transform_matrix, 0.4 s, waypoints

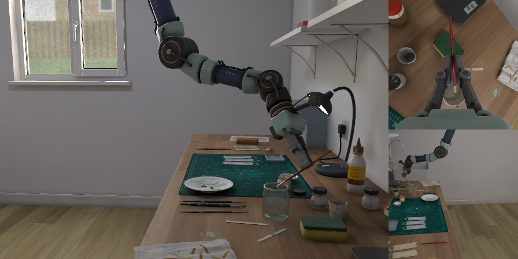R -158 -519 159, -47 -47 -75, -86 44 26, 5. Base. Camera -1087 -595 377, 92 36 -15, 37 -93 0
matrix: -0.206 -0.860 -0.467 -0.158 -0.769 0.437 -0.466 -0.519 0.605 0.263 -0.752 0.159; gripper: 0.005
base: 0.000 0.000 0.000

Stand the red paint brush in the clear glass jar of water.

matrix: -0.163 -0.845 -0.510 -0.149 -0.589 0.498 -0.636 -0.486 0.791 0.196 -0.579 0.135; gripper: 0.000
